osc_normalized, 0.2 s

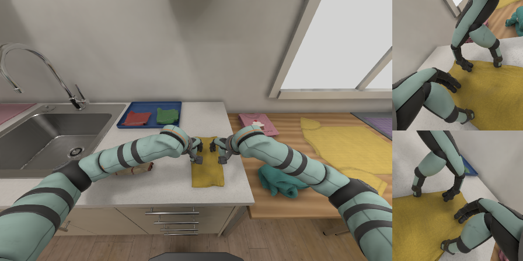R 471 -81 932, -2 11 -99, 93 37 2, 47, tips 12 9 105, 18 69 105, 3 69 105. L 470 -3 934, -2 -11 -99, -92 38 -3, 47, tips 13 -9 104, 18 -69 105, 3 -69 105. Base. Head 0 35. Camera 153 -1 1365, 73 0 -68, 0 -100 0

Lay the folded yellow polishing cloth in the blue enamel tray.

[0.001, 0.009, -0.026, 0.000, 0.000, 0.000, -0.18, 0.000, 0.000, 0.000, 0.000, 0.000, 0.000, 0.000, 0.000, 0.000, 0.001, 0.004, -0.035, 0.000, 0.000, 0.000, -0.17, 0.000, 0.000, 0.000, 0.000, 0.000, 0.000, 0.000, 0.000, 0.000, 0.000, 0.000, 0.000, 0.000, 0.000]
